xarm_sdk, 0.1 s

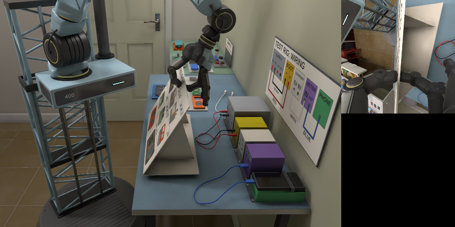R 419 273 252, -27 -38 -89, 51 72 -47, 0, tips 0 -11 157, 30 106 170, 0 9 159, -30 106 170. Base. Camera 1170 -339 683, -70 53 -49, 60 80 1
arm.set_servo_cartesian([419.1, 273.3, 251.9, -152.3, 0.1, 144.5])
arm.set_gripper_position(0)
arm.move_thumb(0.0, -11.4, 157.0)
arm.move_index(30.3, 106.2, 170.4)
arm.move_middle(0.0, 8.6, 159.1)
arm.move_ring(-30.3, 106.0, 170.4)
base.move(0.0, 0.0, 0.0)

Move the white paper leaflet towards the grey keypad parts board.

arm.set_servo_cartesian([384.7, 265.3, 255.7, -151.8, 0.1, 144.0])
arm.set_gripper_position(1)
arm.move_thumb(0.0, 1.4, 148.1)
arm.move_index(30.3, 98.2, 175.4)
arm.move_middle(0.0, -12.5, 144.8)
arm.move_ring(-30.3, 98.0, 175.4)
